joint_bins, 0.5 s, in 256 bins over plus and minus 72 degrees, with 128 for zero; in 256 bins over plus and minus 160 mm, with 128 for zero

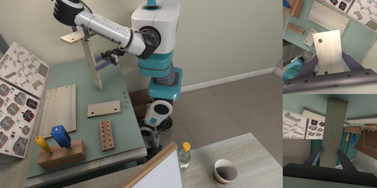R joints 18 29 -53 109 -87 11 119, 432 97 958, 42 91 0, -91 42 0, 70. L joints 125 24 -98 84 121 -100 127, 450 100 1175, 1 0 -100, 91 -41 0, 100. Torso joints 383. Base. Camera -105 863 1534, 20 -69 -69, -97 -25 -4

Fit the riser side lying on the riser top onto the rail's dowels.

128 128 128 128 128 128 128 119 127 127 128 129 128 129 130 179 128 128 128 128
